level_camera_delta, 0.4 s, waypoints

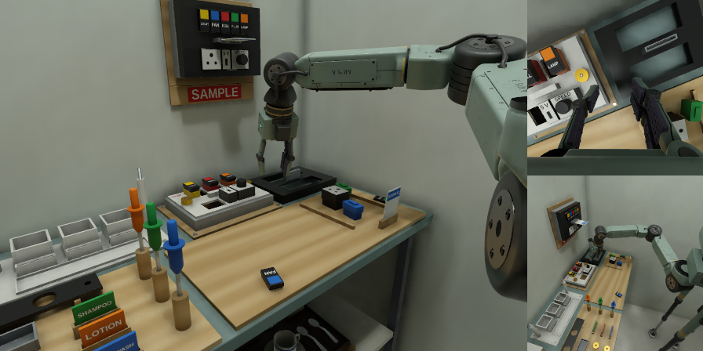R 23 246 786, -8 96 26, 96 0 27, 52. Base. Camera 343, 0 32 95, 100 1 0

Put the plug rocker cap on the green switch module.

R632500481498552500500 B500500500
